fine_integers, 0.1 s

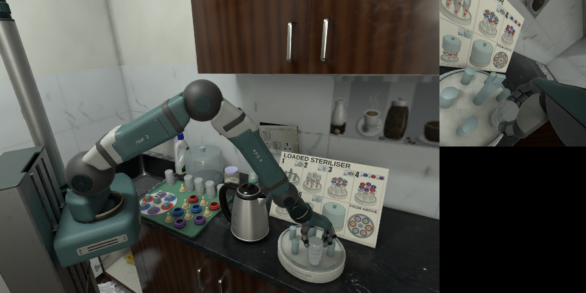R 659 -177 132, 0 0 -100, 95 -31 0, 40, tips 15 19 124, 24 74 125, 7 74 125. Base. Camera 164 -662 752, 33 86 -38, 92 -38 -7
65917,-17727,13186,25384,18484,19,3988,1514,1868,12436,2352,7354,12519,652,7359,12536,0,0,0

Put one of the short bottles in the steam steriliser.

65923,-17723,13276,25382,18502,35,4172,1514,1668,12436,2352,7554,12519,652,7559,12535,0,0,-3
